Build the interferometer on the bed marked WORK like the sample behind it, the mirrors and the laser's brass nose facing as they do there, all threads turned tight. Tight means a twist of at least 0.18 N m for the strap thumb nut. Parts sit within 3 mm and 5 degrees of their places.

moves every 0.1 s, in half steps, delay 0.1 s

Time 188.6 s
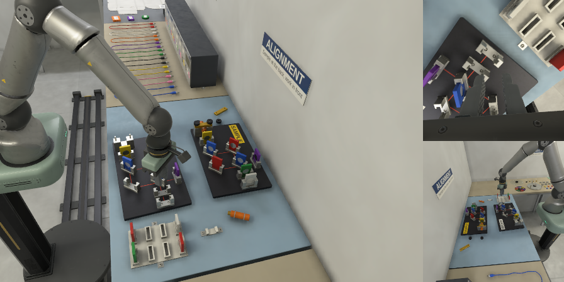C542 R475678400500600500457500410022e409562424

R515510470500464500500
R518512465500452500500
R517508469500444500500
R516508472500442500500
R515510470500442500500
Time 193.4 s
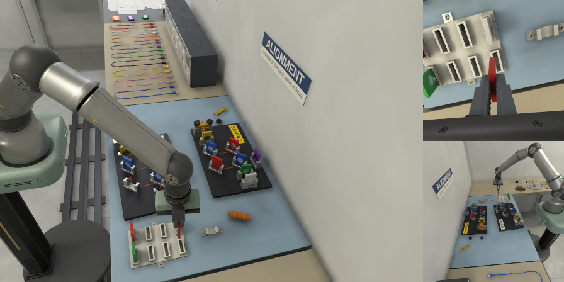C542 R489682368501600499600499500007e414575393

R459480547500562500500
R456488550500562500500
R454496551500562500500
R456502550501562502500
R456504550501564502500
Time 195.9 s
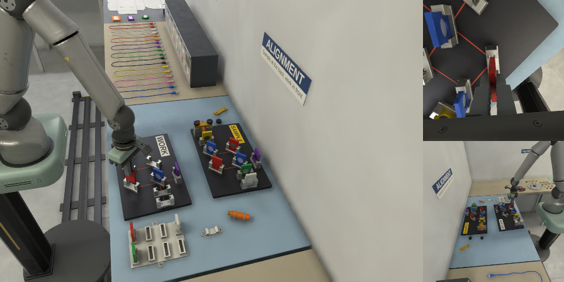C542 R445691417499600500457499410007e398556428

R500508500
R500508500
R500510500
R500510500
R500510500
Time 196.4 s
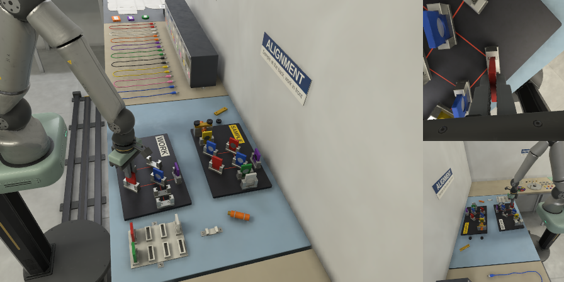C542 R445693417499600500457500410007e400557428

R500508500
R500508500
R500508500
R500510500
R500510500
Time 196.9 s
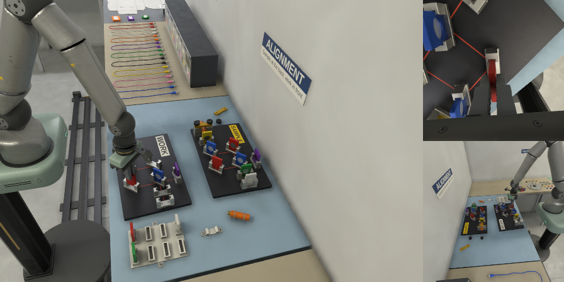C542 R445696417499600500457500410007e403558428

R500510500
R500508500
R500508500
hold
hold
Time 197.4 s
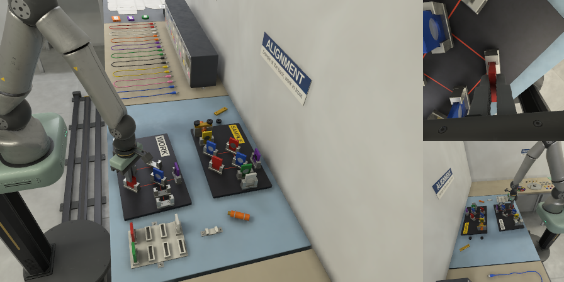C542 R445698417499600500457500410007e404559427

R500502500500500500515
hold
hold
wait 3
R501472497
R503448489500502500500
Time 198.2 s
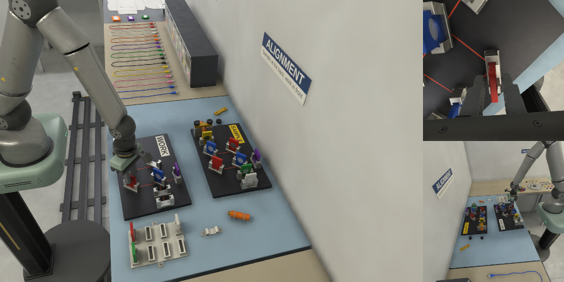C542 R445697417499600500457499410022e403558428

R508452460499514498500
R518470427500526500500
R523484415500532500500
R520494413500536500500
R519500416500538500500
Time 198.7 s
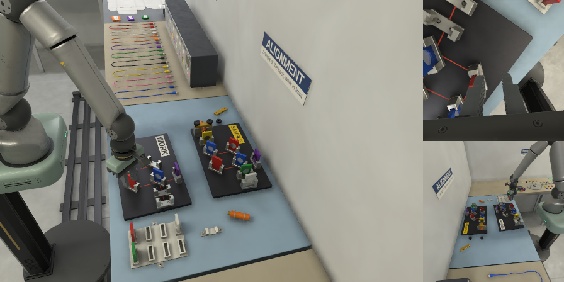C542 R450688398500600500437500423022e400557422

R521502415500536500500
R520502413497536499500
R520502413497536499500
R521502415500536500500
R521502415500536500500
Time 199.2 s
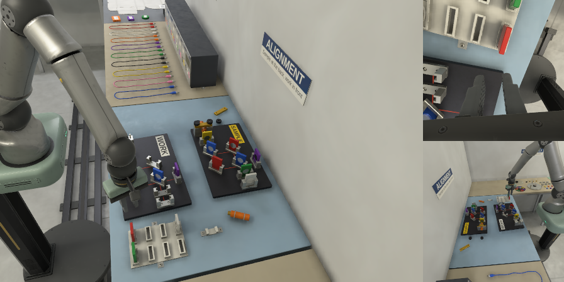C542 R455688374500600500414500450022e408563414

R521504415500536500500
R519508418499534498500
R515518436497522499500
R511524456498510501500
R505516477500504500500
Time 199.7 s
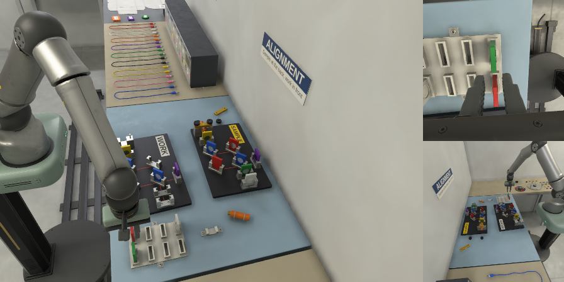C542 R459691356500600499404500472022e416571405

hold
hold
hold
hold
hold
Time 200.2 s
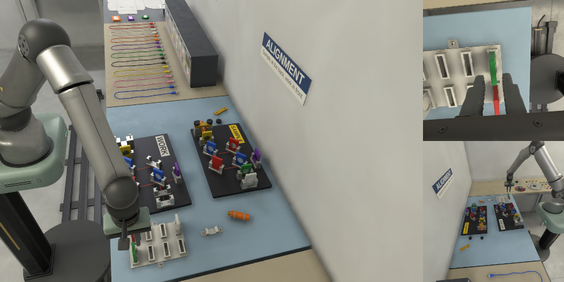C542 R460692354500600500404500473022e416572404

R501516502
R503532501
R502538499
R499536498
R500528500
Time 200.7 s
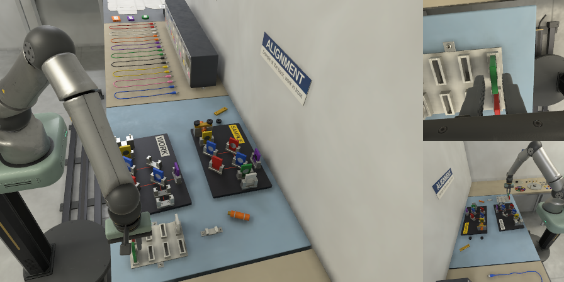C542 R460700354500600500404500473022e420576402

R501518502
hold
hold
R500500500
hold
R500500500500500500478
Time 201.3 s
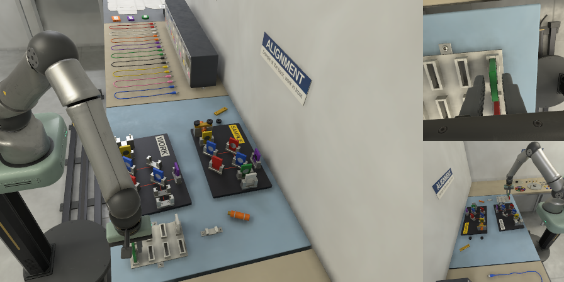C542 R460702354500600500404500473022e421577401

hold
hold
hold
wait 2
R500476500
R500450500500498500500
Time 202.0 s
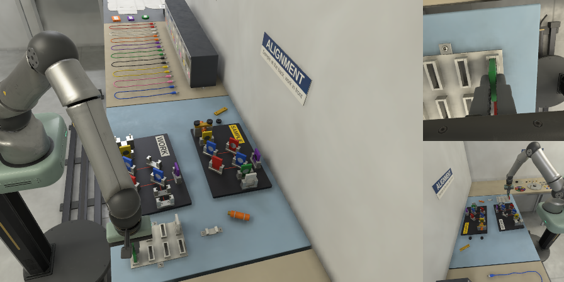C542 R460702354500600500404500473007e420576402

R500428506500490500500
R503416516500478500500
R506424532500462500500
R511442545501448502500
R515464558501442502500
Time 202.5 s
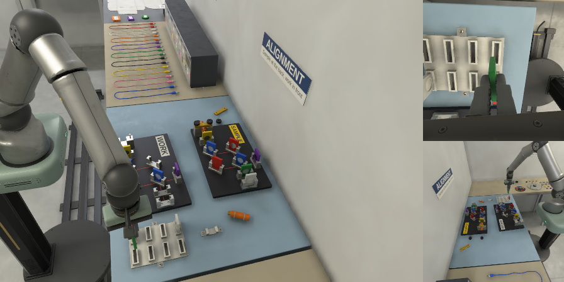C542 R461681361500600500415500447007e410565409

R514480567500442500500
R515492571500442500500
R518500574500442500500
R516508575503444501500
R515512571502444499500
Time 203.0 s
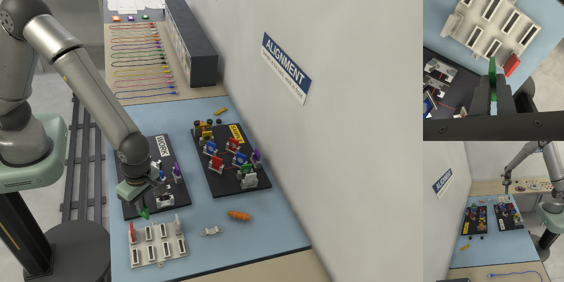C542 R465678379500600499452499412007e406561415

R515514571500442500500
R515514573500442500500
R515516573500442500500
R515518571500444500500
R516520566500448500500
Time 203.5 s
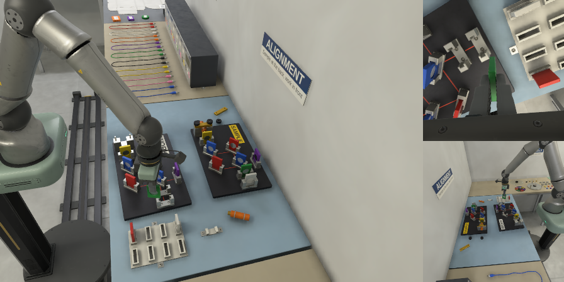C542 R470683401500600500512500401007e408562419

R514522561500456500500
R508526544500474500500
R504524526
R504514511
R501504502502500499500
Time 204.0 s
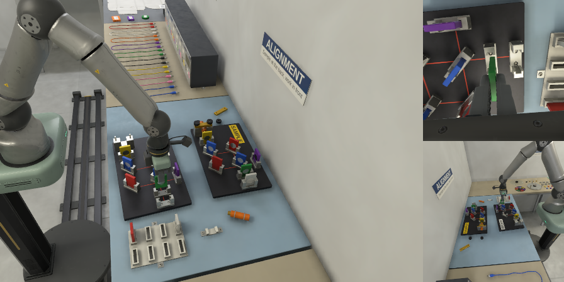C542 R473689411500600499533499406007e412564421

hold
hold
hold
R500504500
R499508498
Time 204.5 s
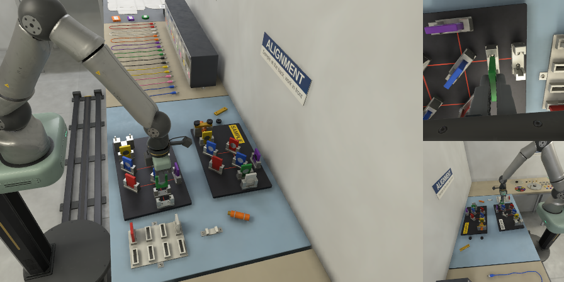C542 R473689411500600500533500406007e412564420

R499510498
R499510498
R500508500
R498508501
R500510500
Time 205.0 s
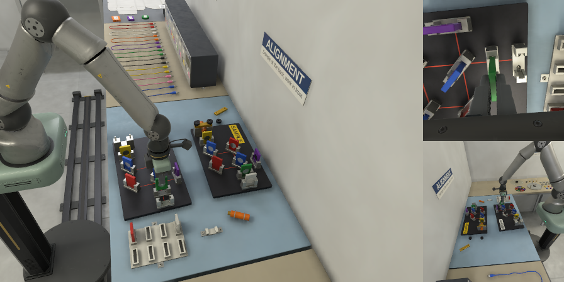C542 R472692411500600500533500406007e413565420

R500510500
R500510500
R500510500
R500508500
R499508498
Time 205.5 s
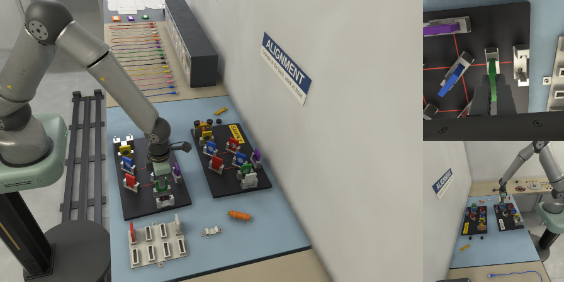C542 R472695411500600500533500406007e415567420

R499510498
R499510498
R499510498
R499508498
R499506498
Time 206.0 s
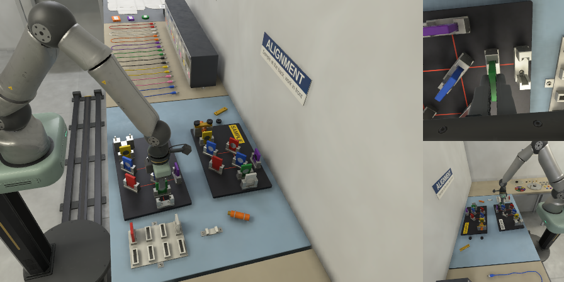C542 R472697411500600501533501406007e416568419

hold
hold
R499500498500500500515
hold
hold
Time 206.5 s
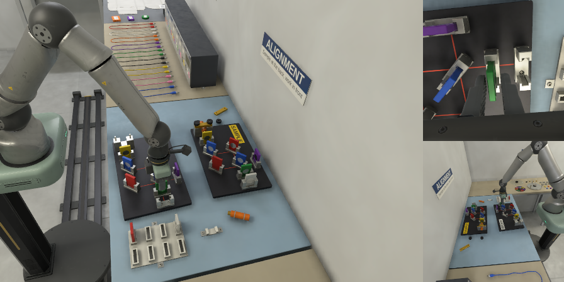C542 R472697411500600501533501406022e416568419

hold
hold
hold
R502476499
R503456497500504500500
R509458482500522500500
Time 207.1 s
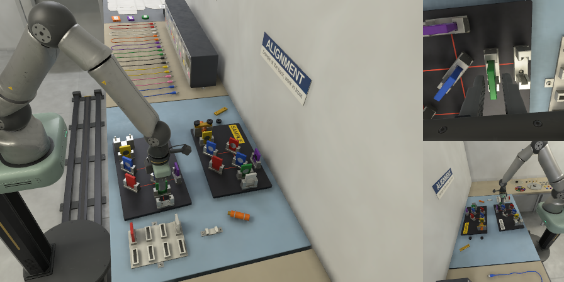C542 R473692410500600501532500405022e414566419

R515470470500542500500
R520482464500554500500
R518492465498558501500
R520498464500558500500
R520498464500558500500
